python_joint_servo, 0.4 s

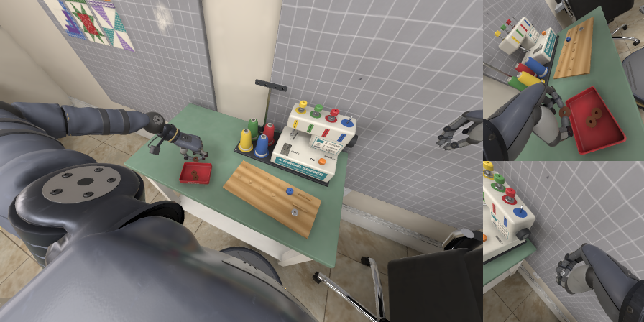R joints 88 49 -77 73 85 -64 0, 678 -301 286, 0 0 -100, 91 40 -1, 2, tips 15 38 124, 24 54 125, 6 56 125, -10 43 56, -22 42 51. L joints 62 95 -96 106 125 -36 -73, 362 420 62, -1 0 -100, -56 83 0, 10, tips 18 -29 107, 18 -64 108, 6 -45 64, -10 -41 58, -22 -41 53. Torso joints 679. Base. Head 32 54. Camera 111 38 628, 50 30 -81, 52 -85 0
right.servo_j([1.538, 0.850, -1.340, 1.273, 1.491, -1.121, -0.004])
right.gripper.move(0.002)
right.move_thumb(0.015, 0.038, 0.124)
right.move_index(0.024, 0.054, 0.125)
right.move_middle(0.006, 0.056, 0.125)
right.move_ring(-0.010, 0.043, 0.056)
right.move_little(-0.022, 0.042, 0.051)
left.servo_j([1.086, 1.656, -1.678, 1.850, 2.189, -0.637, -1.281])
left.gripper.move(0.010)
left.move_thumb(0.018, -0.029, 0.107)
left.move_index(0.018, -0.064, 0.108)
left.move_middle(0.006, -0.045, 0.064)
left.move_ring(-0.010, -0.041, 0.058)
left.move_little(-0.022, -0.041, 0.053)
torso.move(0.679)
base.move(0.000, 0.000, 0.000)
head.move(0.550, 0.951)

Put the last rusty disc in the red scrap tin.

right.servo_j([1.538, 0.851, -1.340, 1.274, 1.491, -1.121, -0.004])
right.gripper.move(0.000)
right.move_thumb(0.016, 0.046, 0.121)
right.move_index(0.023, 0.050, 0.124)
right.move_middle(0.006, 0.051, 0.123)
right.move_ring(-0.010, 0.044, 0.055)
right.move_little(-0.021, 0.042, 0.051)
left.servo_j([1.002, 1.545, -1.761, 1.717, 2.362, -0.534, -1.523])
left.gripper.move(0.000)
left.move_thumb(0.017, -0.031, 0.105)
left.move_index(0.019, -0.059, 0.106)
left.move_little(-0.021, -0.040, 0.053)
head.move(0.548, 0.950)
